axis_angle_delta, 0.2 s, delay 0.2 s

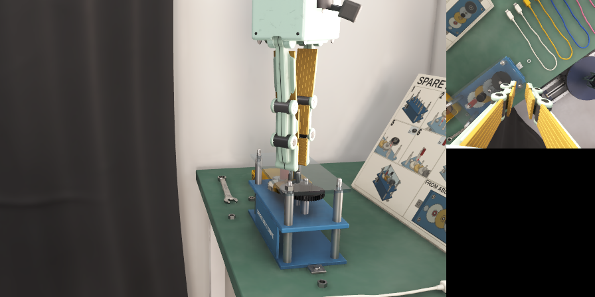R 504 -570 190, 0 0 -100, -70 72 0, 24. Base. Camera -143 -348 370, 95 -17 -25, -18 -98 0

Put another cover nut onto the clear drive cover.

position: -1.7 -0.8 0.1; rotation: 0.00 0.00 1.00 37.1
base: 0.0 0.0 0.0
